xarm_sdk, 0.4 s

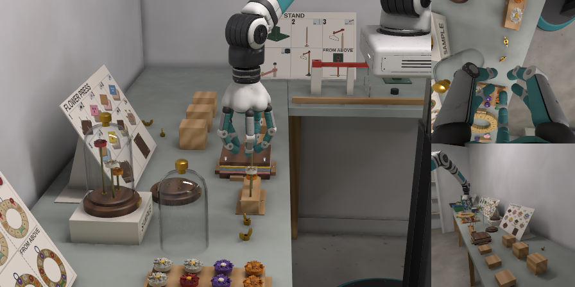R 474 533 223, 0 0 -100, -74 68 0, 37, tips 0 -30 146, 24 -8 145, 15 20 145, -15 20 145, -24 -8 145. Base. Camera 409 1856 730, 9 -93 -35, -100 -9 -1
arm.set_servo_cartesian([474.0, 532.6, 222.9, -180.0, 0.0, -132.5])
arm.set_gripper_position(200)
arm.move_thumb(0.0, -30.3, 145.6)
arm.move_index(24.1, -7.8, 145.1)
arm.move_middle(14.8, 19.8, 145.3)
arm.move_ring(-14.7, 20.0, 145.5)
arm.move_little(-23.8, -7.9, 145.2)
base.move(0.0, 0.0, 0.0)

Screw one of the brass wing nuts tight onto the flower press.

arm.set_servo_cartesian([473.7, 544.5, 170.3, -180.2, 0.3, -132.8])
arm.set_gripper_position(223)
arm.move_thumb(0.0, -29.3, 146.6)
arm.move_index(27.7, -9.0, 146.4)
arm.move_middle(16.8, 23.5, 146.1)
arm.move_ring(-16.7, 23.7, 146.5)
arm.move_little(-27.6, -8.6, 146.2)
